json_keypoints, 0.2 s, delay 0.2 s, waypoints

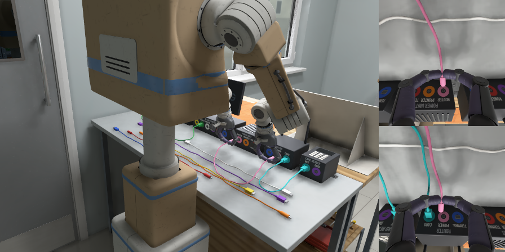R 435 -116 841, 28 -2 -96, 2 100 -1, 0, tips 0 -9 130, 0 8 131. L 435 93 841, 25 0 -97, -2 100 0, 1, tips 0 10 130, 0 -8 130. Base. Camera -464 -679 1373, 61 70 -36, 76 -65 2
{"right": {"points": [401.9, -113.9, 956.2, 434.9, -126.1, 841.0, 435.2, -105.6, 840.8], "thumb": [0.0, -9.5, 130.0], "index": [0.0, 7.6, 130.7]}, "left": {"points": [404.9, 92.8, 957.2, 434.9, 103.4, 841.1, 435.3, 82.8, 841.1], "thumb": [0.0, 9.5, 129.6], "index": [0.0, -7.7, 130.4]}, "base": [0.0, 0.0, 0.000]}

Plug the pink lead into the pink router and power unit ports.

{"right": {"points": [408.0, -113.9, 948.4, 441.5, -124.5, 833.3, 441.5, -104.1, 833.2], "thumb": [0.0, -4.7, 127.1], "index": [0.0, -0.7, 125.8]}, "left": {"points": [410.7, 93.0, 949.7, 440.8, 102.7, 833.5, 440.8, 82.3, 833.6], "thumb": [0.0, 5.7, 127.8], "index": [0.0, -0.2, 126.0]}, "base": [0.0, -0.3, 0.000]}
